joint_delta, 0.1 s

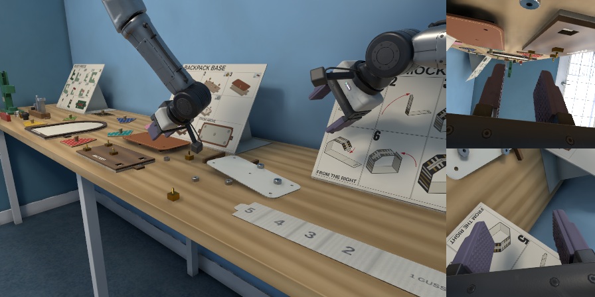R joints -33 11 -48 115 -25 -35 99, 156 55 173, 56 53 -64, 47 44 76, 70. L joints 31 56 -108 93 -6 -84 -23, 275 489 84, 40 72 -57, -87 49 0, 36. Torso joints 650. Base. Camera -513 127 275, 94 21 -27, 22 -98 -1

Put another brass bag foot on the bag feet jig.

R500501499502501498499500 L504453499517521437497500 T499
